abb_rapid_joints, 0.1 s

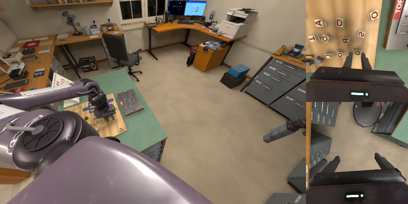R joints -16 139 43 121 -74 47 154, 386 -217 380, 0 0 -100, 0 100 0, 110. L joints 92 113 -115 117 -69 -11 -32, 240 486 56, 0 0 -100, 83 -55 0, 26. Torso joints 834. Base. Head 35 50. Camera 116 46 661, 52 37 -77, 57 -82 0
T_ROB_R: MoveAbsJ [-16.4,139.2,43.2,120.8,-74.4,47.5,154.1], vmax, fine, tool0;
T_ROB_R: g_MoveTo 110.0;
T_ROB_L: MoveAbsJ [92.1,112.9,-115.4,116.7,-68.8,-11.1,-31.6], vmax, fine, tool0;
T_ROB_L: g_MoveTo 25.6;
Set_torso [834.4];
Set_base [0.0,0.0,0.0];
Set_head [35.1,50.0];

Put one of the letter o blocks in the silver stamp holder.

T_ROB_R: MoveAbsJ [-16.5,139.4,43.2,120.6,-74.4,47.6,154.0], vmax, fine, tool0;
T_ROB_L: MoveAbsJ [93.0,111.7,-118.3,115.5,-66.8,-11.7,-31.9], vmax, fine, tool0;
Set_base [-0.2,0.0,0.0];
Set_head [35.0,50.0];
